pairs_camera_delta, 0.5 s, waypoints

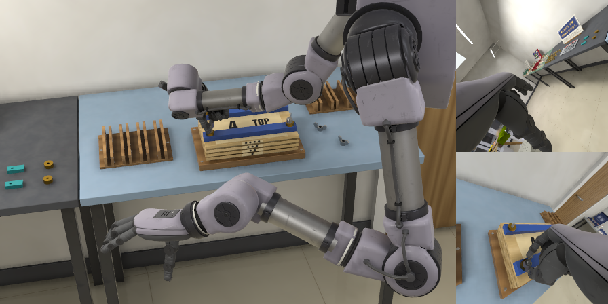R -51 -72 2043, 3 81 59, 64 -47 61, 5, tips 5 33 123, 22 63 125, 5 44 74, -11 40 66, -27 37 59. L -159 193 1363, -42 81 41, 86 50 -11, 96, tips 15 12 123, 26 -105 124, 5 -106 125, -16 -106 122, -40 -102 103. Base. Camera 1264, -3 -81 -59

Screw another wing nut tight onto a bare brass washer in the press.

R: position x=+50 y=-48 z=-4 rotation rx=+1.4 ry=-7.6 rz=-3.7 grip=+13 thumb thumb_x=+11 thumb_y=-9 thumb_z=+1 index index_x=+0 index_y=+7 index_z=+0 middle middle_x=+0 middle_y=+0 middle_z=+0 ring ring_x=+0 ring_y=+0 ring_z=+0 little little_x=+0 little_y=+0 little_z=+0 | L: position x=+1 y=+1 z=+0 | base forward=+0 left=+0 turn_left=+0.0
